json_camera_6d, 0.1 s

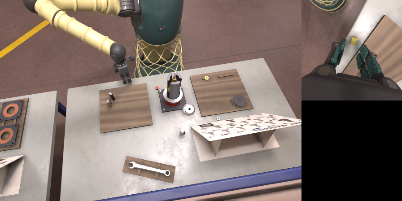R -155 -141 1131, 5 46 89, 38 81 -44, 42. Base. Camera 993, -6 -45 -89
{"arm": {"position": [-0.155, -0.141, 1.131], "rotation": [0.924, -0.361, 0.129, 0.379, 0.813, -0.442], "gripper": 0.042}, "base": [0.000, 0.000, 0.000]}

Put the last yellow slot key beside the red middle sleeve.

{"arm": {"position": [-0.155, -0.139, 1.136], "rotation": [0.924, -0.361, 0.129, 0.379, 0.813, -0.442], "gripper": 0.042}, "base": [0.000, 0.000, 0.000]}
